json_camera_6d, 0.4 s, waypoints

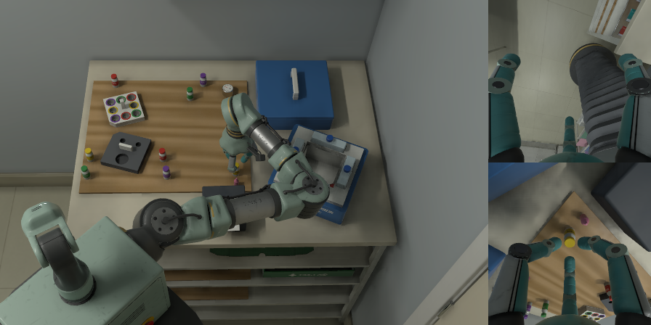R -23 -6 1723, -4 53 85, -97 20 -17, 28, tips 0 -22 146, 19 11 146, -19 11 146. L -670 126 1405, -4 54 84, 67 -61 42, 142, tips 0 82 147, 71 -41 147, -71 -41 147. Base. Camera 2362, 4 -54 -84
{"right": {"position": [-0.023, -0.006, 1.723], "rotation": [0.256, 0.823, -0.508, -0.966, 0.197, -0.168], "gripper": 0.028, "thumb": [0.000, -0.022, 0.146], "index": [0.019, 0.011, 0.146], "middle": [-0.019, 0.011, 0.146]}, "left": {"position": [-0.670, 0.126, 1.405], "rotation": [-0.738, -0.583, 0.341, 0.674, -0.610, 0.417], "gripper": 0.142, "thumb": [0.000, 0.082, 0.147], "index": [0.071, -0.041, 0.147], "middle": [-0.071, -0.041, 0.147]}, "base": [0.000, 0.000, 0.000]}

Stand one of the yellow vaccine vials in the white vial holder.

{"right": {"position": [-0.024, 0.005, 1.740], "rotation": [0.255, 0.823, -0.508, -0.966, 0.197, -0.167], "gripper": 0.029, "thumb": [0.000, -0.022, 0.146], "index": [0.019, 0.011, 0.146], "middle": [-0.018, 0.011, 0.146]}, "left": {"position": [-0.670, 0.125, 1.405], "rotation": [-0.738, -0.583, 0.340, 0.674, -0.610, 0.416], "gripper": 0.142, "thumb": [0.000, 0.082, 0.147], "index": [0.071, -0.041, 0.147], "middle": [-0.071, -0.041, 0.147]}, "base": [0.000, 0.000, 0.000]}
